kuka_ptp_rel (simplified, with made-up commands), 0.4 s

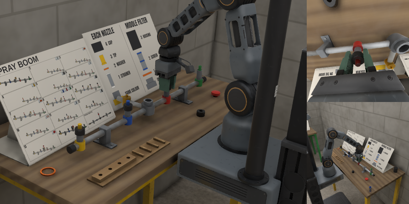R joints 13 11 122 0 47 165, 415 -80 97, -1 0 -100, -5 100 0, 29. Torso joints 465. Base. Camera -529 1365 798, 52 -75 -41, -81 -59 5

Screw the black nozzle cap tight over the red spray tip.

PTP_REL {A1 -0.02, A2 -0.14, A3 -0.01, A4 -0.03, A5 0.12, A6 0.09}
GRIP(44.0)
